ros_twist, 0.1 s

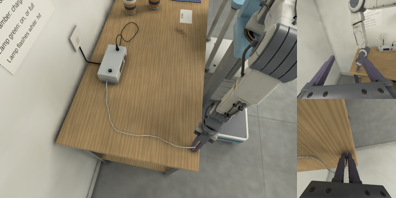R 660 -329 17, 37 -14 -92, 35 94 0, 9. L 606 -63 335, 37 -93 -7, -92 -36 -14, 80. Camera 847 -507 799, -44 -7 -90, -19 98 2

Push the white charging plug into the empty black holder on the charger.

right_twist: {linear: {x: -0.034, y: -0.049, z: 0.130}, angular: {x: -0.05, y: -0.07, z: -0.18}}
right_gripper: {position: 0.000}
left_twist: {linear: {x: 0.000, y: 0.000, z: 0.000}, angular: {x: 0.00, y: 0.00, z: 0.00}}
left_gripper: {position: 0.080}
